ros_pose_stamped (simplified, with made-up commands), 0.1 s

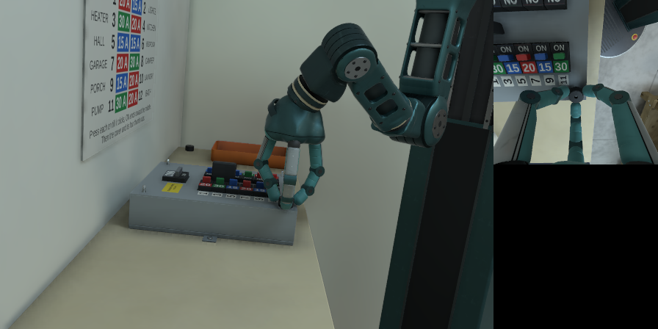R 376 -34 78, 0 0 -100, -32 95 0, 25, tips 0 -21 152, 19 11 153, -17 10 152. Base. Camera 901 513 300, -61 -76 -23, -79 60 10
pose: {position: {x: 0.3757, y: -0.0339, z: 0.0780}, orientation: {x: -0.160, y: 0.987, z: -0.001, w: 0.000}}
gripper: {position: 0.0251}
thumb: {thumb_x: 0.0000, thumb_y: -0.0206, thumb_z: 0.1517}
index: {index_x: 0.0190, index_y: 0.0109, index_z: 0.1526}
middle: {middle_x: -0.0174, middle_y: 0.0100, middle_z: 0.1525}
base: {forward: 0.0000, left: 0.0000, turn_left: 0.000}

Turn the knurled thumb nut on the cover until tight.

pose: {position: {x: 0.3757, y: -0.0339, z: 0.0779}, orientation: {x: -0.161, y: 0.987, z: -0.001, w: 0.000}}
gripper: {position: 0.0340}
thumb: {thumb_x: 0.0000, thumb_y: -0.0256, thumb_z: 0.1520}
index: {index_x: 0.0220, index_y: 0.0129, index_z: 0.1526}
middle: {middle_x: -0.0221, middle_y: 0.0123, middle_z: 0.1522}
base: {forward: -0.0001, left: 0.0000, turn_left: 0.000}
